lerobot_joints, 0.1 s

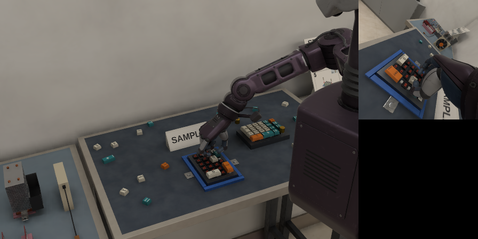R joints 90 41 -113 99 108 -33 -35, 472 -56 42, -1 1 -100, 19 98 1, 10, tips 14 23 91, 15 56 92, 6 36 62, -8 34 55, -18 33 50. Torso joints 646. Base. Camera -265 585 758, 69 -50 -52, -60 -80 -4
{"j1.pos": 89.6, "j2.pos": 41.0, "j3.pos": -113.5, "j4.pos": 99.5, "j5.pos": 108.3, "j6.pos": -33.2, "j7.pos": -35.1, "grip.pos": 13, "thumb_x.pos": 14.3, "thumb_y.pos": 23.0, "thumb_z.pos": 90.7, "index_x.pos": 14.6, "index_y.pos": 55.5, "index_z.pos": 91.5, "middle_x.pos": 5.5, "middle_y.pos": 36.2, "middle_z.pos": 62.3, "ring_x.pos": -8.4, "ring_y.pos": 33.7, "ring_z.pos": 55.2, "little_x.pos": -18.2, "little_y.pos": 32.9, "little_z.pos": 50.3, "t1.pos": 646.5, "forward.pos": 0.0, "left.pos": 0.0, "turn_left.pos": 0.0}

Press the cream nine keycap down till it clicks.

{"j1.pos": 87.0, "j2.pos": 41.1, "j3.pos": -112.5, "j4.pos": 98.5, "j5.pos": 108.6, "j6.pos": -31.5, "j7.pos": -37.9, "grip.pos": 13, "thumb_x.pos": 14.6, "thumb_y.pos": 23.1, "thumb_z.pos": 90.4, "index_x.pos": 14.6, "index_y.pos": 55.6, "index_z.pos": 91.5, "middle_x.pos": 5.5, "middle_y.pos": 36.2, "middle_z.pos": 61.9, "ring_x.pos": -8.4, "ring_y.pos": 33.8, "ring_z.pos": 54.6, "little_x.pos": -17.9, "little_y.pos": 32.9, "little_z.pos": 50.4, "t1.pos": 646.6, "forward.pos": 0.1, "left.pos": 0.1, "turn_left.pos": 0.0}
